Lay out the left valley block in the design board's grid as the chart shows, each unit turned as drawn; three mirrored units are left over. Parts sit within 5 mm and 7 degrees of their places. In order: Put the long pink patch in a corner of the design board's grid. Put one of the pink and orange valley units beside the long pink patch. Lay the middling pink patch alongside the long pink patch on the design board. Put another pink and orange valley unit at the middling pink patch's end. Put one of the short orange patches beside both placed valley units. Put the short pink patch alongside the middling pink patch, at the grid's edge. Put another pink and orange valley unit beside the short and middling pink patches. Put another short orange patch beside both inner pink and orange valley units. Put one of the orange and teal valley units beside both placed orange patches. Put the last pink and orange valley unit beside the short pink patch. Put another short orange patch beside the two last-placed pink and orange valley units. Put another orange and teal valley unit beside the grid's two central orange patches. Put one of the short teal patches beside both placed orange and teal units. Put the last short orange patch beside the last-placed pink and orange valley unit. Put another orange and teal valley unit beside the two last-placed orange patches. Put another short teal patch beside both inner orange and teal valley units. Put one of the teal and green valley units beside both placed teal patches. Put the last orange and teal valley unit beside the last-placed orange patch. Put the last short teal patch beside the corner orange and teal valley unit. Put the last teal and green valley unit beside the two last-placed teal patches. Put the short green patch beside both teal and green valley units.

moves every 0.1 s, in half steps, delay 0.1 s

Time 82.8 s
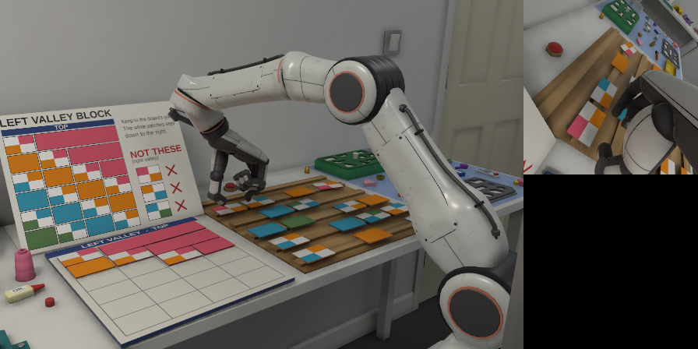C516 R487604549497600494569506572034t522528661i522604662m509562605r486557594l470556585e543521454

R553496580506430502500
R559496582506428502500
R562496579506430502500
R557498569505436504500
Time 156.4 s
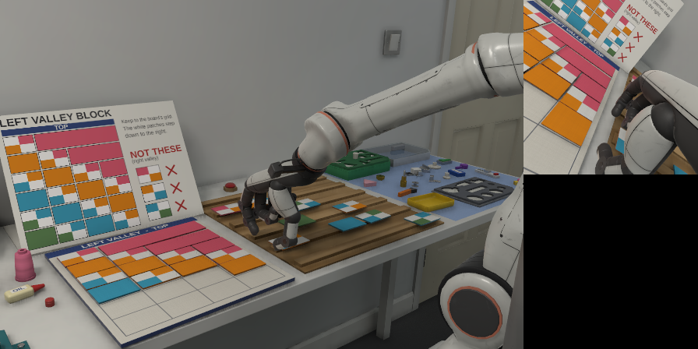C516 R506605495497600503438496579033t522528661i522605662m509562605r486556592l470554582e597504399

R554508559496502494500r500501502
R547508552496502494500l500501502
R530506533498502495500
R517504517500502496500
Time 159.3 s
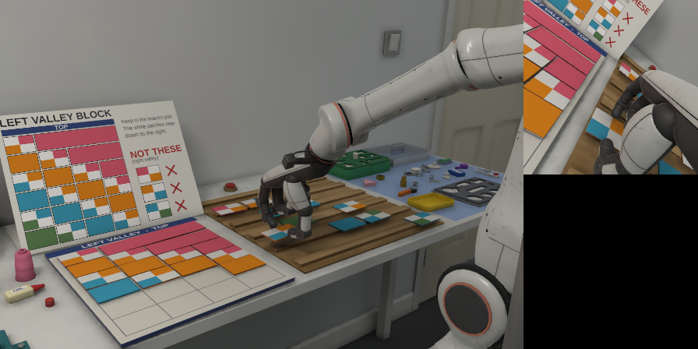C516 R509605501500600501439499579025t524533655i524597657m509562592r486558583l470558575e593503403

R420492435505500504500
R419502426504498506500m500501500r499501499
R423508421506498507500
R427512416506498507500
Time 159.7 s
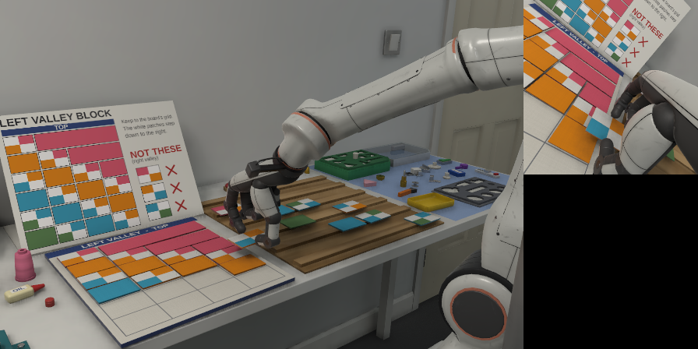C516 R492605486497600506439493579026t524533655i524597657m509563591r486560582l469558574e596503406

R432516414503498508500
R446516424502500507500
R457514432500500504500
R472512455501498503500
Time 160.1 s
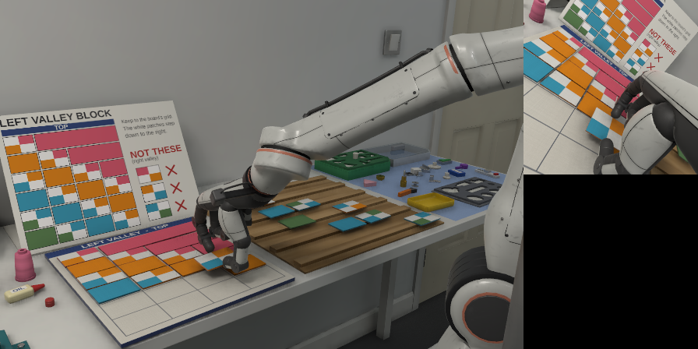C516 R479608470493599510439488579026t524533655i524597657m509563591r486560582l469558574e595503411

R486508475
R497504492
hold
R502500501497500501500
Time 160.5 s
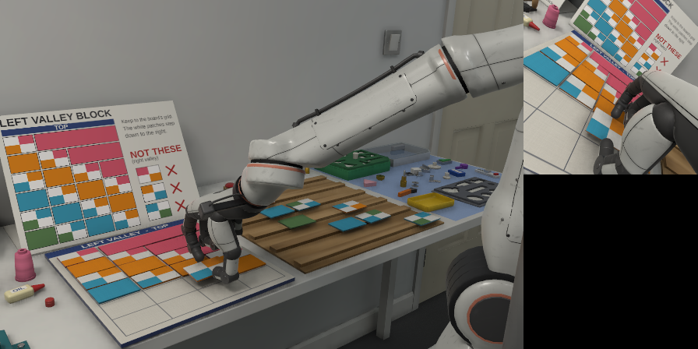C516 R477609466493599511439487578026t524533655i524597657m509563591r486560582l469558574e594502412

hold
R502500501499500502500
R502504501
R502510501500498500500
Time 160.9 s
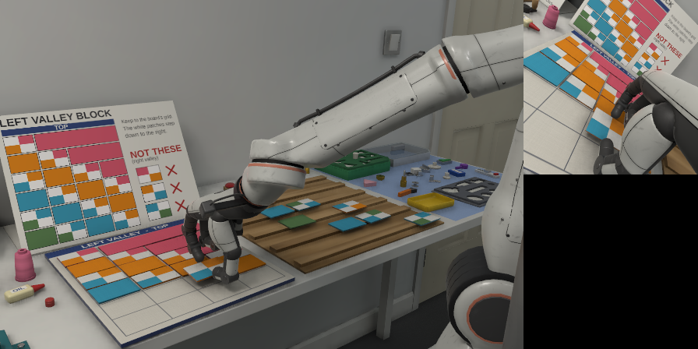C516 R477610466492599510439487578026t524533655i524597657m509563591r486560582l469558574e594502412

R504514501
R504514501
R502510501
R500506500t500503499i500496498
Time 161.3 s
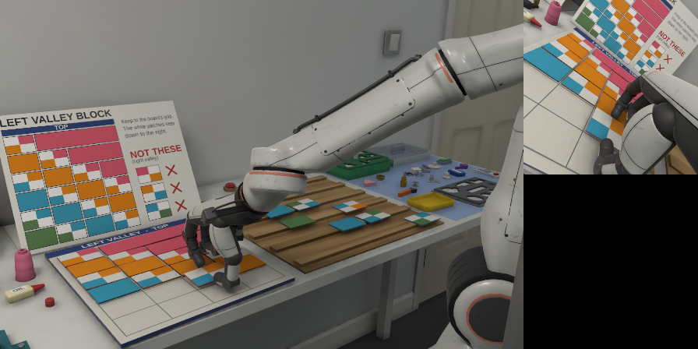C516 R477613466492599510438487578026t524533655i524597657m509563591r486560582l469558574e593502412

Rt500501500i500499500
Rt500499500i500501500
Rt500498500i500502500
Rt500497500i500502500
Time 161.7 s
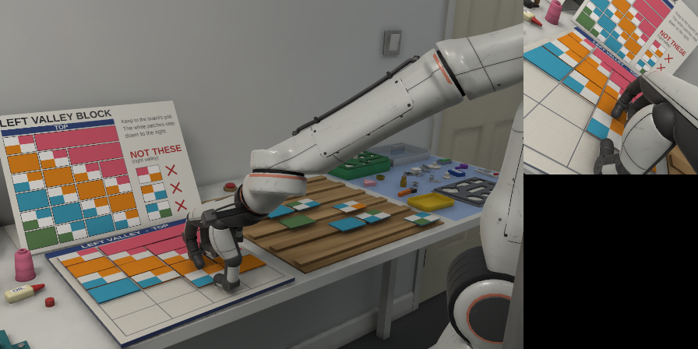C516 R477613466492599510438488578027t523533654i524598657m509563591r486560582l469558574e592502412

Rt500496502i500503500
Rt500496503
Rt500496503
R503502499t500495503
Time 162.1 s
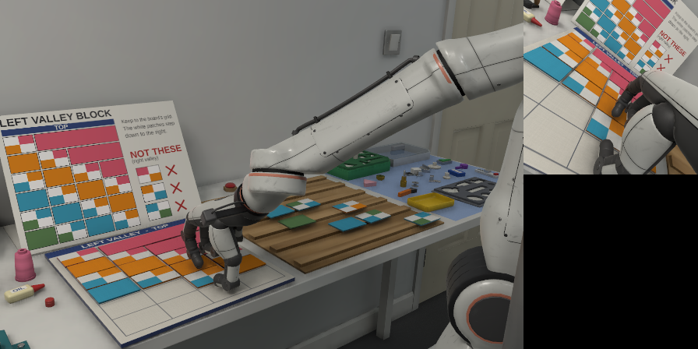C516 R477612466492599510438488578029t523532656i524601657m509563591r486560582l469558574e592502412

hold
Rt500494503r501500500l499500500
hold
Rt500493503
Rr499500500l501500500
R504498500t500492502
R504490500t501488506i498504505m500499503r499499502l501500502
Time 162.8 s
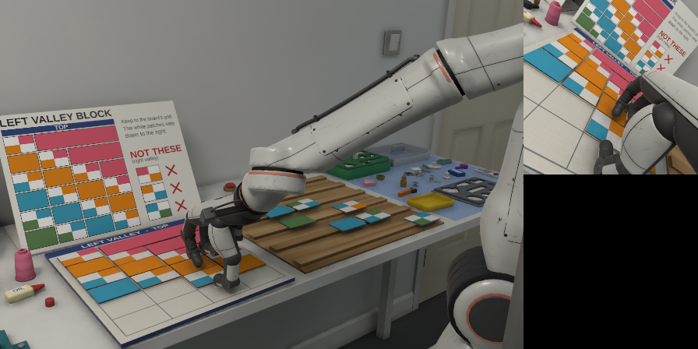C516 R477612466492599509438488578030t523531657i524601657m509563591r486560582l469558574e593502412

R506480507t499491506m500499507r500499503
R509470516t499496504m500500509r501496505l502497505
R517468539498500499500t496503501i500500501m500500508r501497505l501497505
R525470563t499507498i500499500m500499506r500498505l500499503
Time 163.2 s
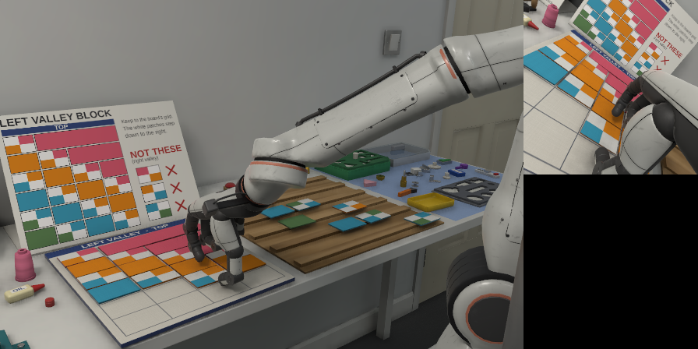C516 R478608469492599510438488578041t522521663i522605662m509563600r486556587l470556578e596503410

R533480583498500499500m500499504l500500502
R540490597497500497500r500500503l501500502
R541496601497502497500r500501502l501500502
R541496601499502497500r500501502l500500503
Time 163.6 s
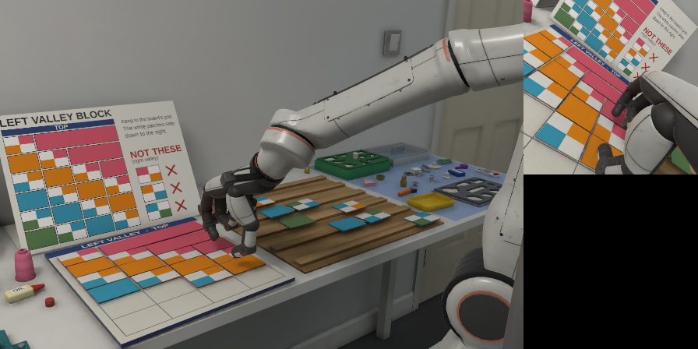C516 R485604487494600506438492578034t521528661i522605662m509562605r486556591l470555582e592502409

R543498600499500497500r500501502
R545498601500500496500
R543500600498502495500
R541500599497502497500
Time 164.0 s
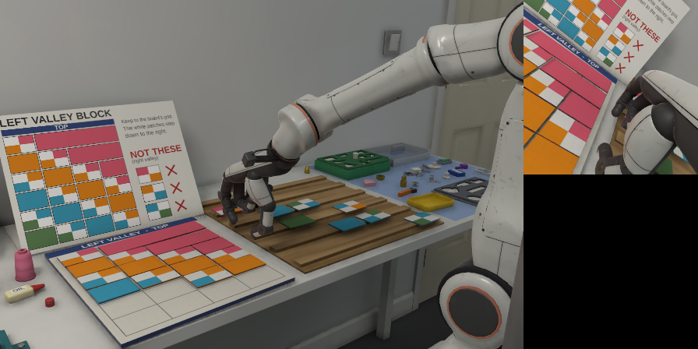C516 R494604508496600503437495578034t521528661i522605662m509562605r486557593l469556584e583502415

R543502600499500497500
R543506600500500496500
R542508597500500496500
R540508597499502497500
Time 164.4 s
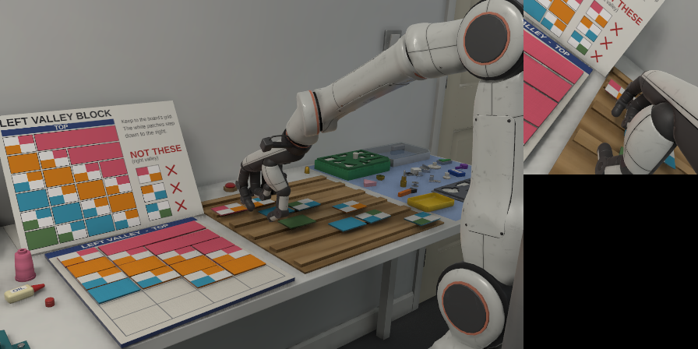C516 R502605530499600500437499578034t521528661i522605662m509562605r486557593l469556584e576503427

R537508587499502497500
R530508572
R521504546501500498500
R511502521
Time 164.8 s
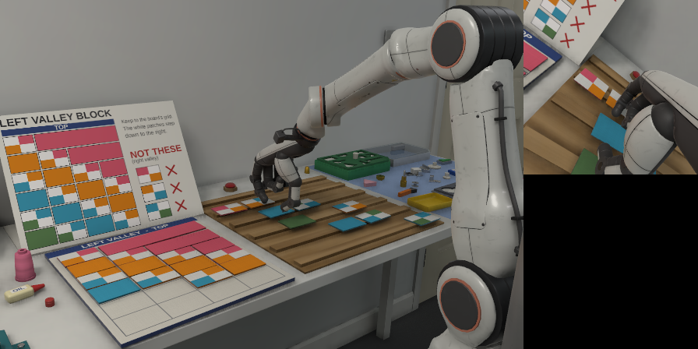C516 R509607548500600498437502578034t521528661i522605662m509562605r486557593l469556584e573506439

R503500508
R502498501
hold
hold
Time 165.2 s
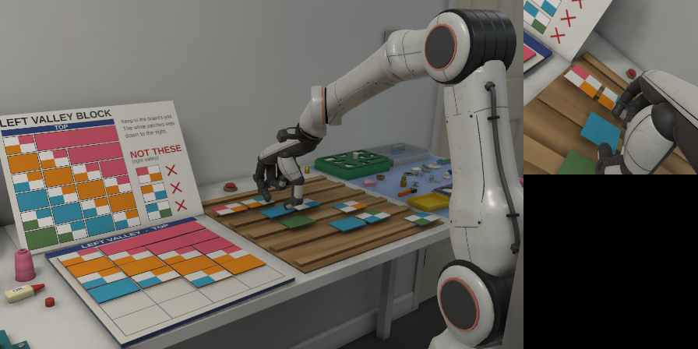C516 R510607549501600498437502578034t521528661i522605662m509562605r486557593l469556584e573506440

hold
hold
R501498498
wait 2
R501508496
R500518496
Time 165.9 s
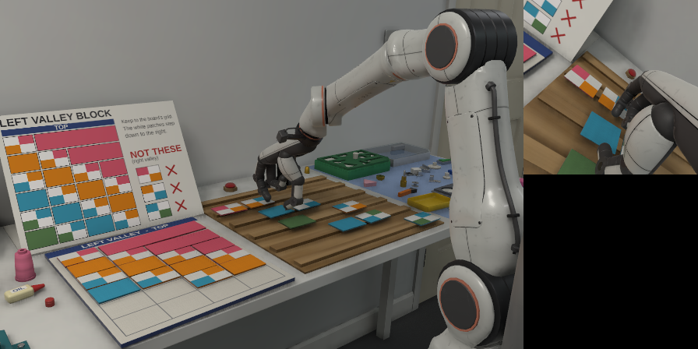C516 R510607549501600499438502578034t521528661i522605662m509562605r486557593l469556584e573506439

R500522496
R501516498t501503495i501497495
R501512498t502505493i501495494
R501508498i501496496
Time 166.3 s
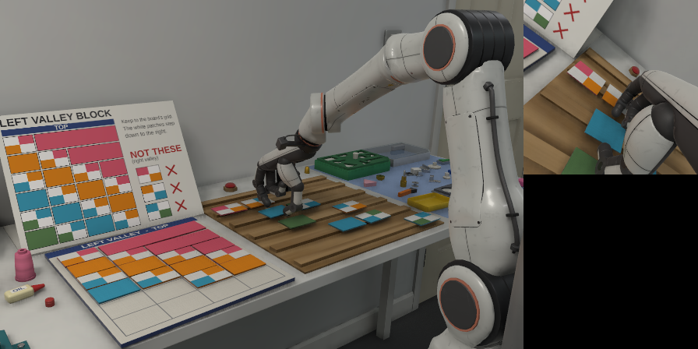C516 R510611549501600498438502578030t522530658i523602659m509562605r486557593l469556584e572506441

R501506498t501503498i501496499
R502504501i501495500
Rt501502500i501495500
R501502498t499500502i500499499
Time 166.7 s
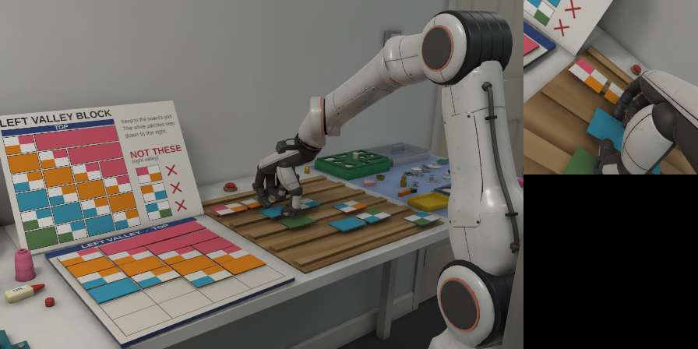C516 R510613549501600498438502578026t524532655i524597657m509562605r486557593l469556584e572506441

Rt499503501i500497498m500500496r499501497l501501497
Rr500500496l501501496
R503500499m500500495r500500496
R503494499m500500495r500500496l501501497
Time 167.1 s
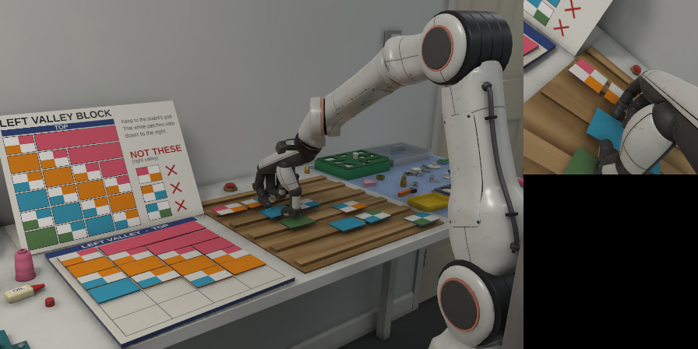C516 R510613549501600499438502578026t523532656i524597656m509562601r486557590l470557581e572506441

R501486498r500500496l500501497
R498474493t500504499i500497500m500500496r500501496l500501497
R492468482m500500496r500501496l500501497
R480466458502500501500
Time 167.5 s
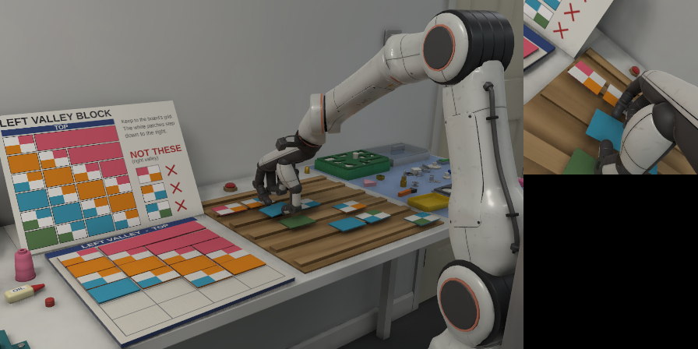C516 R509609548501600499438502578026t523533657i524597656m509562596r486557585l470558577e573505439

R467470436t501504497m500501497r499501497l500501497
R457478415504500501500
R453490405r499502498
R449494397501500503500
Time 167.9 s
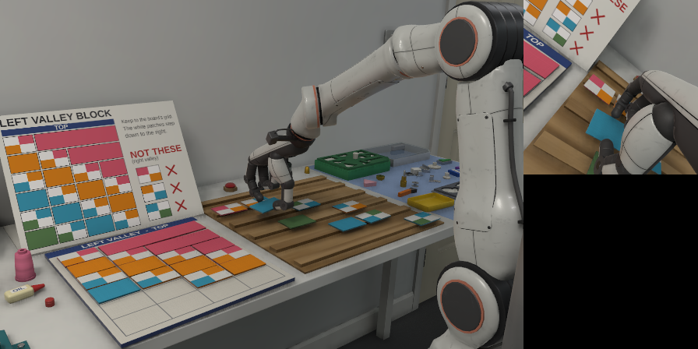C516 R502604533500600501438499578026t523533655i524598657m509563592r486558582l469559574e576503426

R449498399503500503500
R450498400503500503500
R449500399501500503500
R447498396500500504500
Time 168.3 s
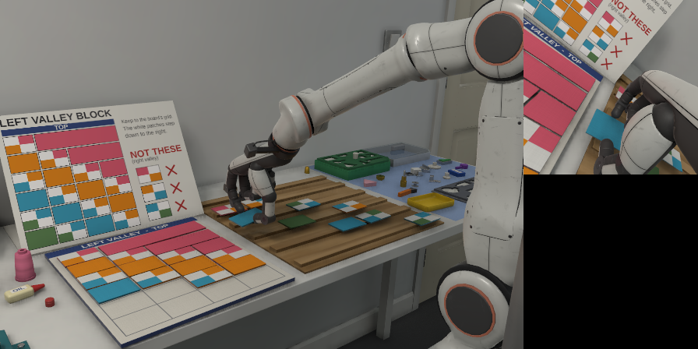C516 R491604512498600504438495579026t523533655i524598657m509563592r485560581l469559574e582502416

R447500396500500504500
R447500396500500504500
R449504399501500503500
R447506396501498503500
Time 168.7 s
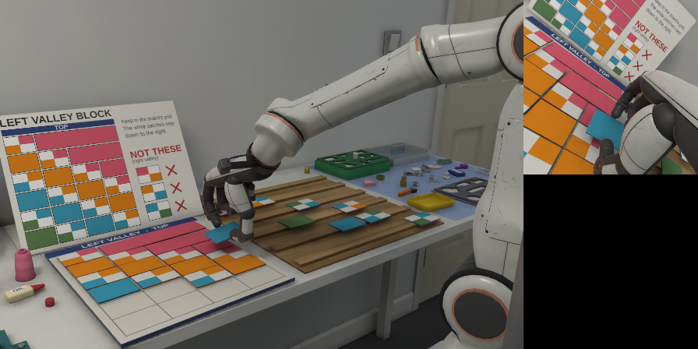C516 R480604490495600507439491579026t523533655i524598657m509563592r485560581l469559574e588502412

R449510399501498503500
R450514402500500504500
R450516402
R455516410499500502500
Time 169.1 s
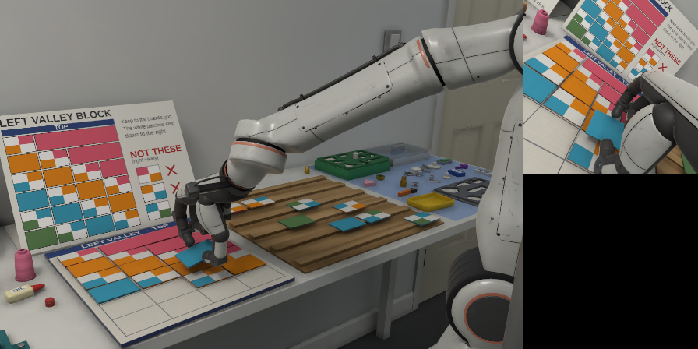C516 R469606468493599510439488578026t523533655i524598657m509563592r485560581l469559574e586502414

R464514426
R477512453
R488506476
R497502492
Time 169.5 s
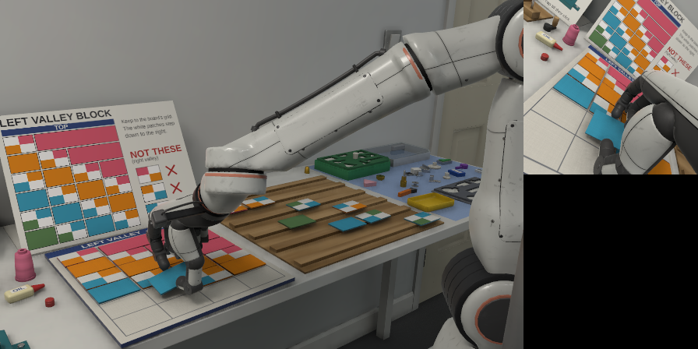C516 R462609454493599511439487578026t523533655i524598657m509563592r485560581l469559574e581502415

R501500498
hold
hold
hold
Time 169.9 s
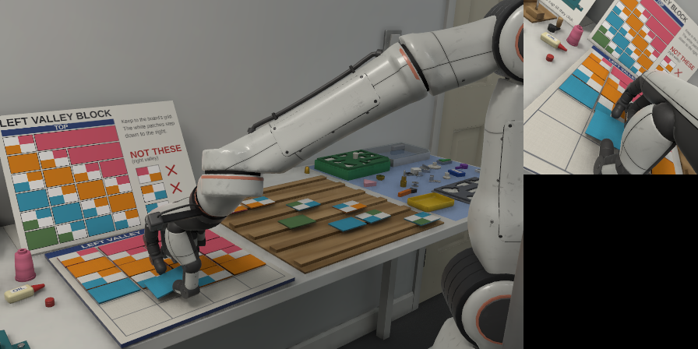C516 R461609454493599510439488578026t523533655i524598657m509563592r485560581l469559574e581502415

hold
hold
R503500503
hold
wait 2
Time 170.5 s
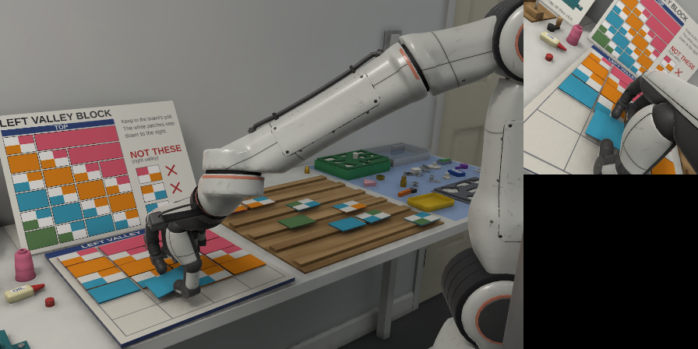C516 R462609454493599510439488578026t523533655i524598657m509563592r485560581l469559574e581502415

R500498500
R498500499
R498506499
R500510500
R502512501
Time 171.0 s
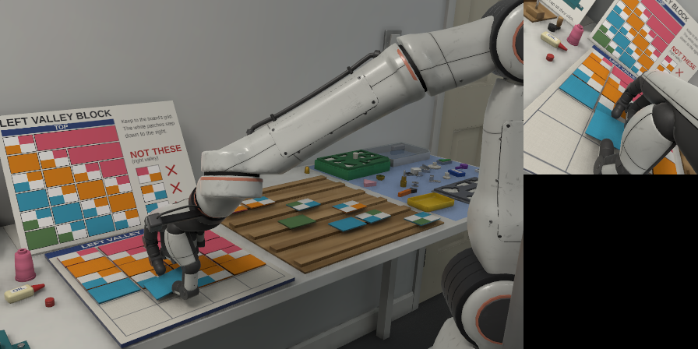C516 R461610454493599510439488578026t523533655i524598657m509563592r485560581l469559574e580502415

R502510501
R502508501
R502506501t500503500
R502504501t500501500i500499500
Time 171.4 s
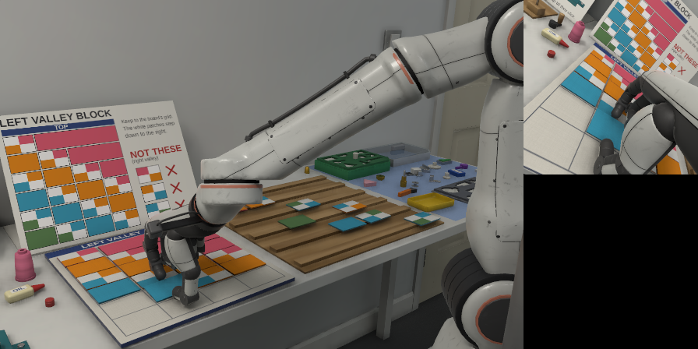C516 R461613454493599510439488579026t523533655i524598657m509563592r485560581l469559574e579502415

Rt500499500i500501500
Rt500498500i500502500
Rt500497500i500502500
Rt499496502i499503500
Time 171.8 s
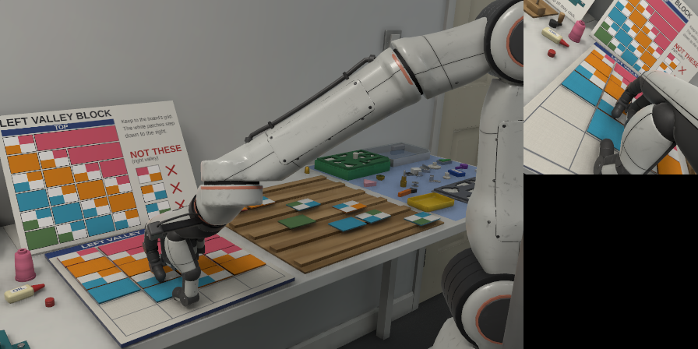C516 R461613454493599510439488578027t523532654i523599657m509563592r485560581l469559574e579502415

hold
Rt499496503i500501500
Rt499495503
hold
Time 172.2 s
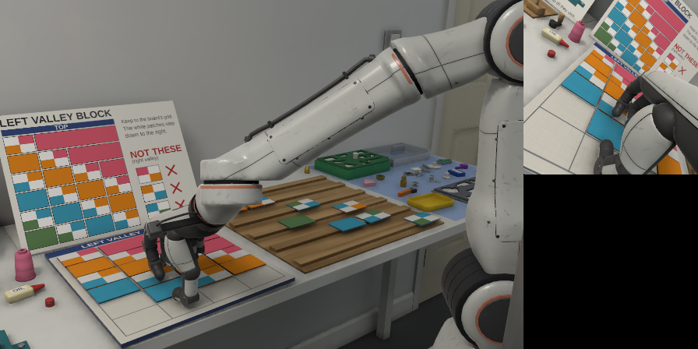C516 R461612454493599510439488578029t523532656i523601657m509563592r485560581l469559574e579502415

Rt499494502
Rr501500500l499500500
Rt500493502
R504502500
R504496500
R504488500t501490506i499504505m500500502r499499502l501499502
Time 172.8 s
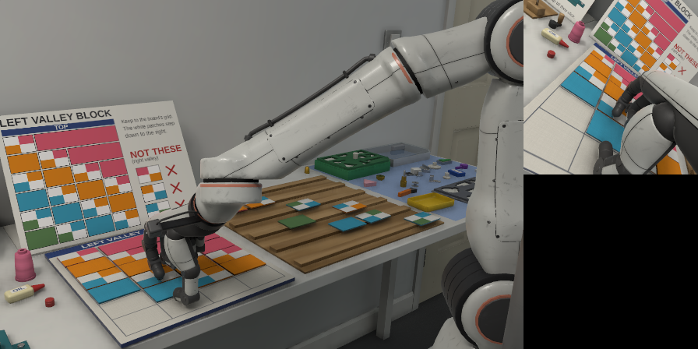C516 R461612454493599509439488579033t523528657i523601657m509563592r486560581l468559574e579502415

R506478507t501492506m500499507r500497504l501500504
R509468516t500497504i499502503m500500509r500498508l502498506
R524466539t497505500m500500508r500499507l501499504
R539468560t498507498m500500506r500500506l501497505
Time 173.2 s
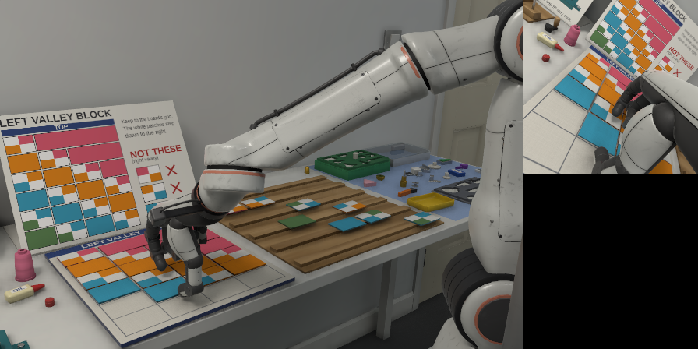C516 R463606458493599510439488578039t523523663i522605662m509562601r486557589l469557580e584502415

R556480577498500499500l501498504
R567490583t500502499m500500502r500500503l501499504
R576496582498502499500t500501500
R581496578
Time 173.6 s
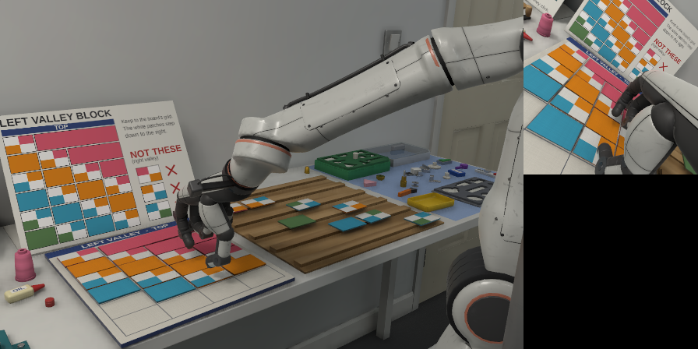C516 R477604475493599508439490579034t522528661i522605662m509562605r486557593l470555584e592502411

R587496574501502498500m500500501
R589498570
R591500569499500497500
R593498565498500495500
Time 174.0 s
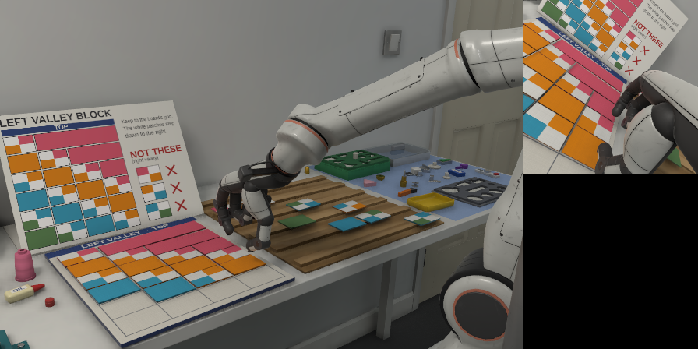C516 R495604490493600506439491579034t522528661i522605662m509562606r486557593l470555585e597504403

R592496561500502496500
R593498559500502496500
R596502558
R596502556498500495500
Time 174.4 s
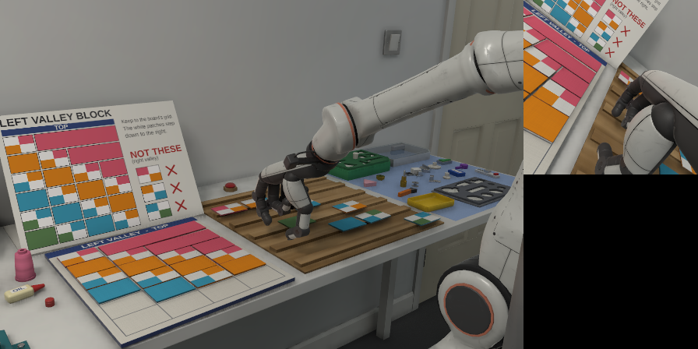C516 R515604503495600505439493579034t522528661i522605662m509562606r486557593l470555585e595504397

R600500553
R602500554498500495500
R602500552
R599502549498502495500
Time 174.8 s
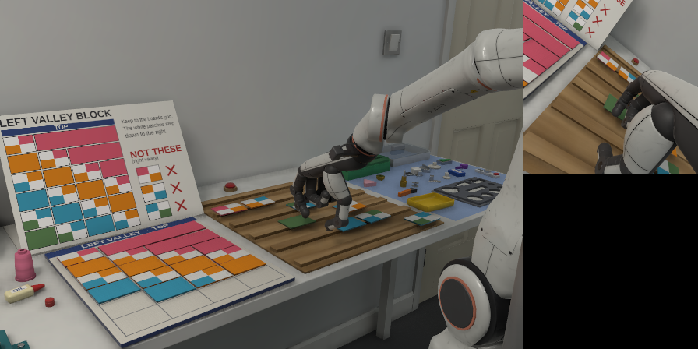C516 R536603515496600503439495579034t522528661i522605662m509562606r486557593l470555585e588503398

R600502547498502495500
R603502550498500495500
R602502547496500494500
R601504545
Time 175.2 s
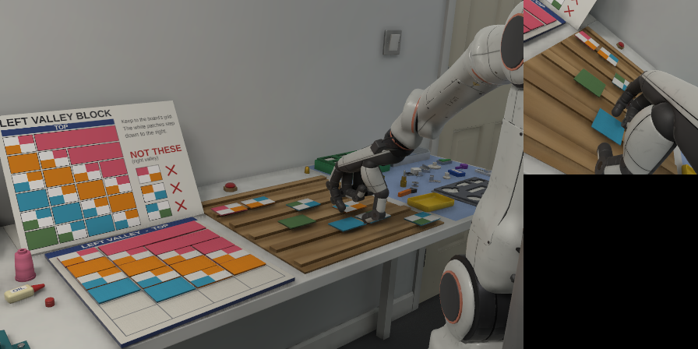C516 R558603525497600501439498579034t522528661i522605662m509562606r486557593l470555585e583502406

R601506543498500495500
R602508541498500495500
R602508541498500495500
R602508541
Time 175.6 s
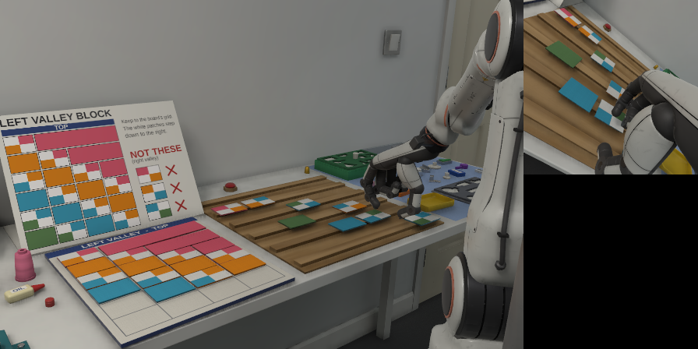C516 R580605535499600500439500579034t522528661i522605662m509562606r486557593l470555585e584502419

R589508536
R577510529499500497500
R552508520
R526504510
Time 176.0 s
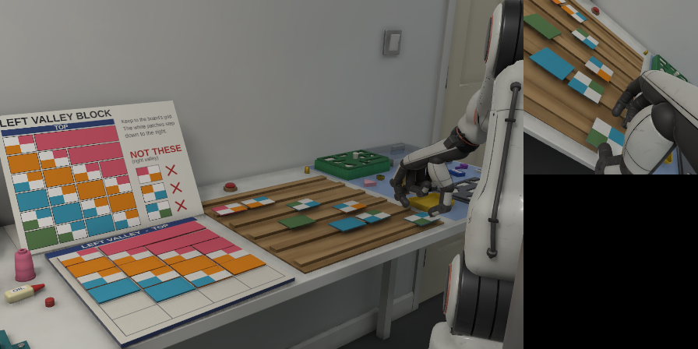C516 R596607542499600499439500579034t522528661i522605662m509562606r486557593l470555585e589503430

R507500503
R503500499
hold
hold
R498498499
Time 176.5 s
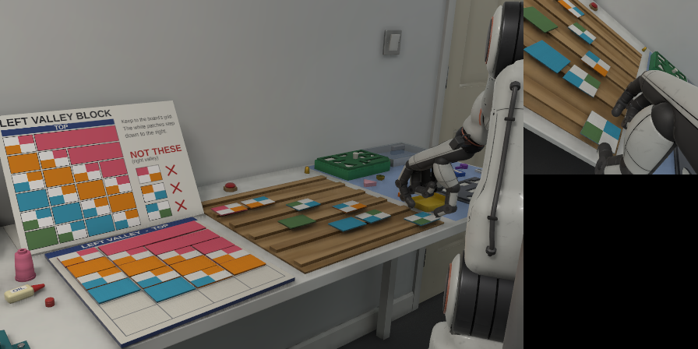C516 R598607542500600499439501579034t522528661i522605662m509562606r486557593l470555585e589503431

hold
R496498499
hold
hold
R499500497
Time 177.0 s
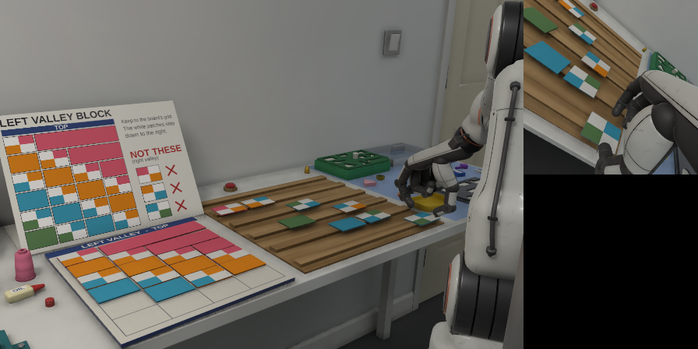C516 R597607542500600499439501579034t522528661i522605662m509562606r486557593l470555585e589503431

hold
hold
R500510500498502499500
R500522500
R500524500
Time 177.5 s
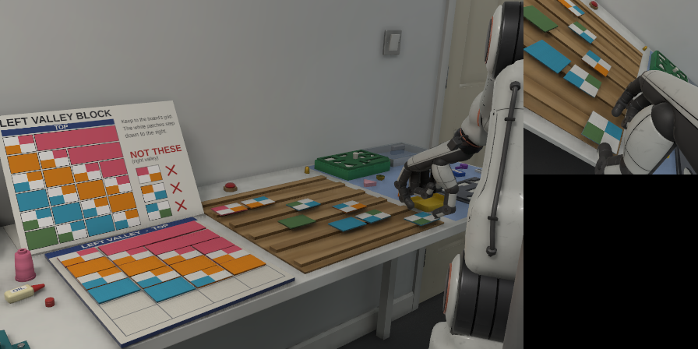C516 R597609542501600498440502580034t522528661i522605662m509562606r486557593l470555585e589503432

R501516498t501503495i501497495
R499510497t502505493i502495494
R498508499t501504495i501495496
R500508500t501503498i501496499
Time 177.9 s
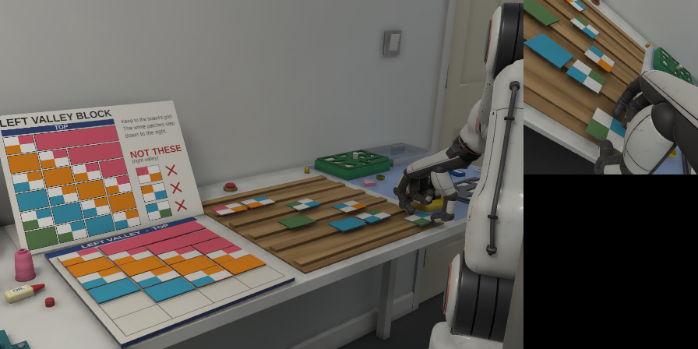C516 R597612542501600498440502580027t523533655i524600656m509562606r486557593l470555585e590504433

R500506500i500495500
Rt500499501i500499500
R499502497t499500502i500498499m500500499r500500499l500500499
Rt499502502i500497499m500499495r500500496l500500496
